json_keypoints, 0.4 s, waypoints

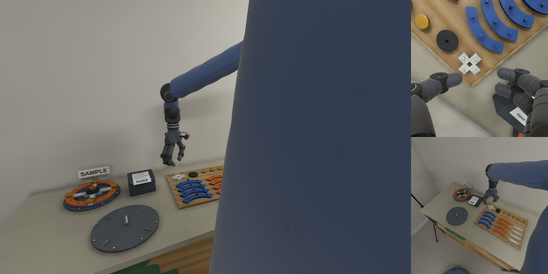R 911 -114 113, -2 0 -100, -55 83 1, 56, tips 0 -40 165, 15 38 166, -15 38 166. Base. Camera 64 229 491, 82 -51 -26, -53 -85 -1
{"arm": {"points": [912.4, -114.0, 233.3, 931.6, -145.8, 113.0, 889.4, -82.6, 113.6], "thumb": [0.0, -40.3, 164.7], "index": [15.2, 38.2, 165.6], "middle": [-15.2, 38.1, 165.6]}, "base": [0.0, 0.0, 0.000]}

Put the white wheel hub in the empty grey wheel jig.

{"arm": {"points": [928.3, -131.7, 190.9, 949.5, -163.3, 70.9, 906.1, -100.5, 71.0], "thumb": [0.0, -40.4, 164.4], "index": [15.2, 38.5, 165.7], "middle": [-15.2, 38.5, 165.7]}}
